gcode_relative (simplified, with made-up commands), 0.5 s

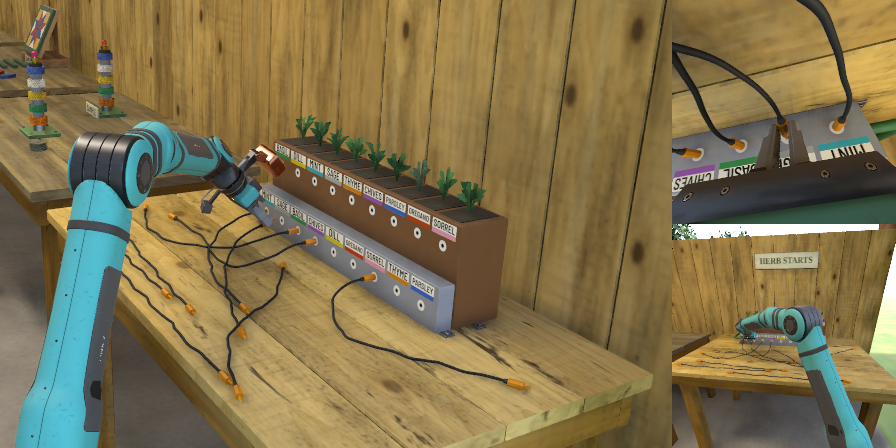R 699 695 870, 65 7 -76, -11 99 0, 12. Base. Camera -49 -1141 1547, 43 84 -32, 90 -44 5

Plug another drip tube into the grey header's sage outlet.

G91 G1 X-1.6 Y-0.3 Z-9.7 A0.1 B-0.1 C-0.1 S0.0
